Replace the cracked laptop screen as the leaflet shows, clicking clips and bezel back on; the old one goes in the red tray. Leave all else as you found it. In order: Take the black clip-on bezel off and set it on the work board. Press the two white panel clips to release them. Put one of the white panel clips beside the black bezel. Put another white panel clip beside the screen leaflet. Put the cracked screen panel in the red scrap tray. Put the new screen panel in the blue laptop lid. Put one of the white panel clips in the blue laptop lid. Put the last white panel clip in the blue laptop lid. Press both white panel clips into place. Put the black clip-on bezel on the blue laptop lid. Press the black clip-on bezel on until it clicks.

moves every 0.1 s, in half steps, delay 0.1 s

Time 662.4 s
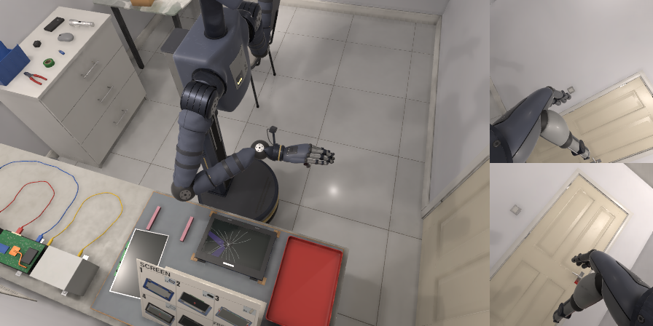C558 R552751404575564484563423487096t515488623i521606624m504606625r487607622l472604602e428750381 L561678572548489413412494453096t515512623i521394624m504394625r487393622l472396602e502756573

B560500499
B556500500
B549500500
B540500500
B528500500
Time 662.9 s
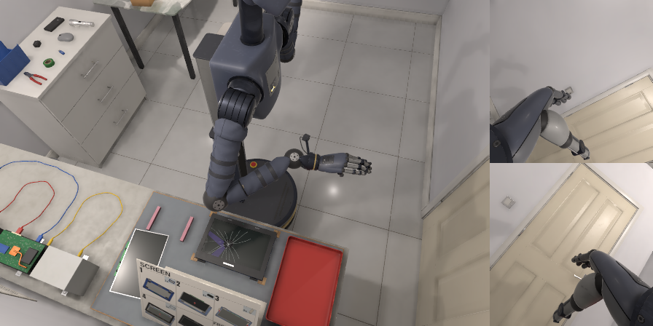C558 R580751394575564484563423487096t515488623i521606624m504606625r487607622l472604602e455750371 L589678562547489413412493453096t515512623i521394624m504394625r487393622l472396602e529756563

B514500500
B504500498
B500500494
B500500488
B502500480
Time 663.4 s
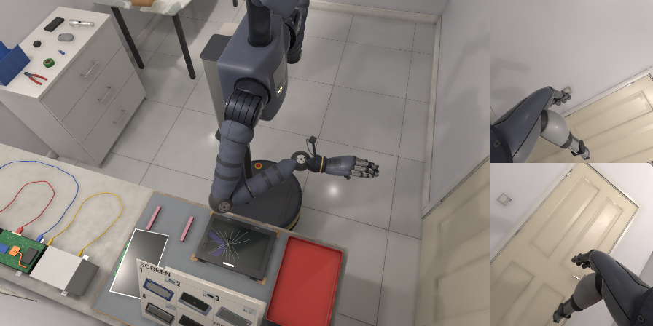C558 R580750391575564482562423485096t515488623i521606624m504606625r487607622l472604602e456750370 L592678559545489412411494455096t515512623i521394624m504394625r487393622l472396602e535756561

R505502497 L507500495 B503499472
B504499464
B504499457
L498500500 B504499451
B505499446
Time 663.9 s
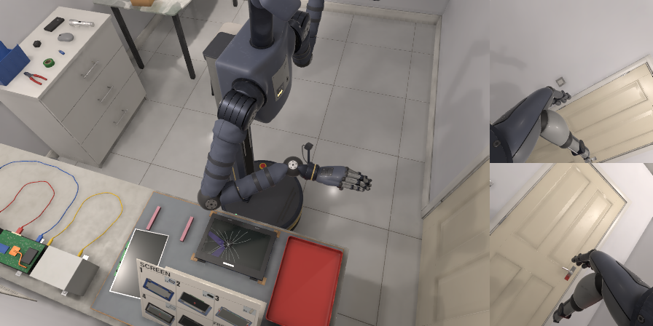C558 R569751377571564472560423476096t515488623i521606624m504606625r487607622l472604602e443750375 L606678541532489406405494469096t515512623i521394624m504394625r487393622l472396602e549756552

R498500498 L500500498 B506499441
B507499436
B507499431
B507499428
B507499425
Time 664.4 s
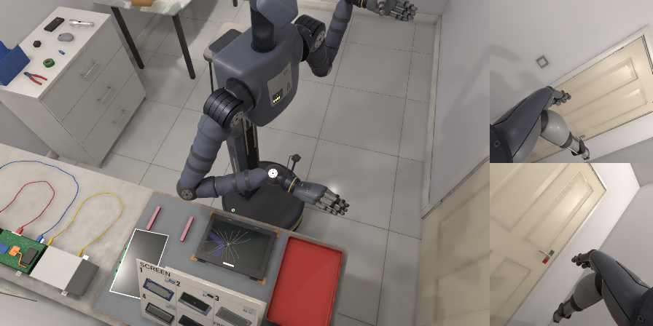C558 R545751357562564455552423462096t515488623i521606624m504606625r487607622l472604602e422750387 L622678506507489401400494493096t515512623i521394624m504394625r487393622l472396602e569756531

R498500500500502500500 B508499422
B508499419
L502500498 B508499418
R500500500 L500500498 B508499418
B508499418
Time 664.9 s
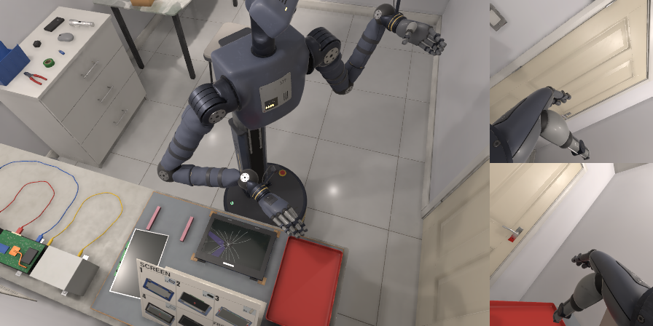C558 R510751342544564437537423448096t515488623i521606624m504606625r487607622l472604602e402750408 L629678460477489403403494524096t515512623i521394624m504394625r487393622l472396602e587756501

B507499419
B507499420
B508499421
B508499424
B507499428
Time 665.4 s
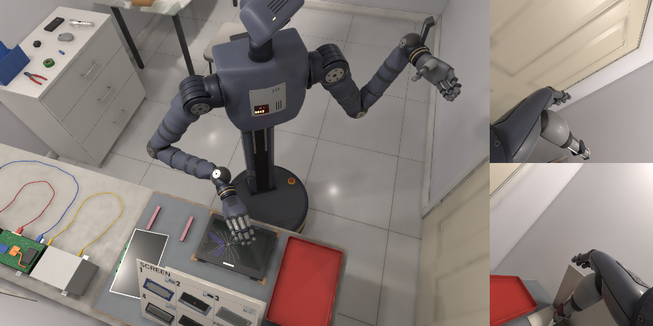C558 R473751339523564427520423439096t515488623i521606624m504606625r487607622l472604602e390750434 L622678415448489415415494552096t515512623i521394624m504394625r487393622l472396602e593756466

B506499432
B506499435
B505499440
B505499445
R502500500 B505499451
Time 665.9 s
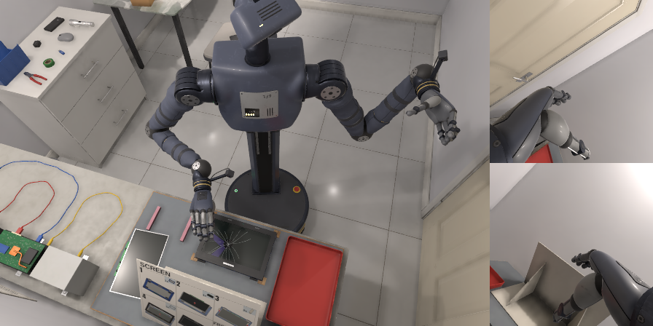C558 R443751344505564423504423436096t515488623i521606624m504606625r487607622l472604602e386750457 L607678382429489430430494571096t515512623i521394624m504394625r487393622l472396602e591757439

L502500502 B504499457
B503499464
B502499471
B502499478
R502500500500498500500 B501499484
